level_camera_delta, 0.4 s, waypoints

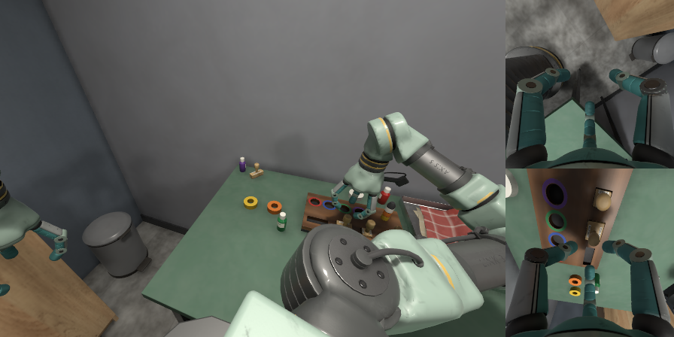R 284 417 411, -4 100 7, -63 3 -78, 44, tips 0 -30 147, 26 15 147, -26 15 146. L -424 350 198, -20 98 -4, -88 -17 44, 67, tips 0 41 146, 36 -21 147, -36 -21 146. Base. Head -60 34. Camera 534, 0 57 82, 100 0 0

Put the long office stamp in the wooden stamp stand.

R393477617501536499501t500500500i500500500m501500500 L500500500500500500501t500501500i500500500m500500500 B500500500
